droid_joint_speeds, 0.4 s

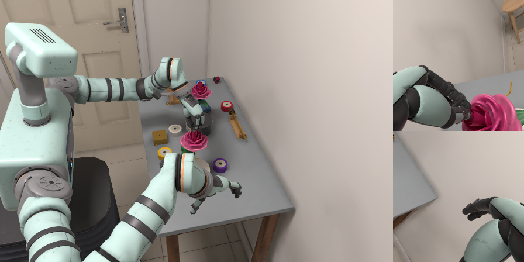R joints 72 97 -37 116 118 -84 54, 478 -312 1109, 0 0 -100, 97 26 0, 81, tips 13 -20 98, 18 98 99, 3 98 100. L joints 75 29 -25 105 105 -122 60, 499 19 1068, 0 0 -100, -63 77 0, 0, tips 12 -37 104, 18 -45 106, 3 -40 104. Torso joints 213. Base. Camera 322 -748 1754, 18 73 -67, 97 -23 1

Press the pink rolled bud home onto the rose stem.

[0.00, -0.02, -0.01, -0.02, 0.00, -0.01, 0.00, 0.00, 0.000, 0.000, 0.000, 0.000, 0.000, 0.000, 0.000, 0.000, 0.000, -0.03, -0.01, 0.00, 0.00, -0.04, 0.02, -0.03, 1.00, 0.014, -0.081, -0.057, -0.005, 0.058, -0.036, 0.003, 0.027, -0.017, -0.001, 0.000, 0.000, 0.000]
